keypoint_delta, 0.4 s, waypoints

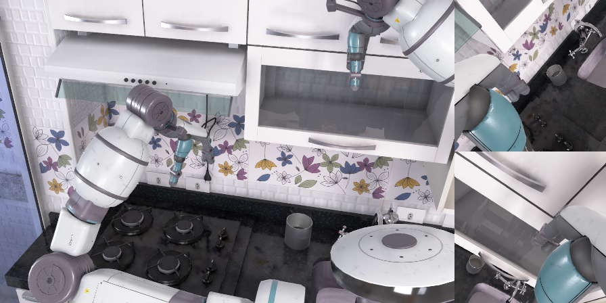R 321 392 1075, 0 100 0, 22 0 98, 119, tips 21 -14 152, 30 130 154, 6 130 155. L -86 660 1050, 0 100 1, -62 0 -79, 119, tips 21 14 152, 30 -130 154, 6 -130 154. Camera 1265, 1 50 87, 100 -1 0

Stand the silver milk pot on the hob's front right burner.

R500500500 L516647523481500517520501481
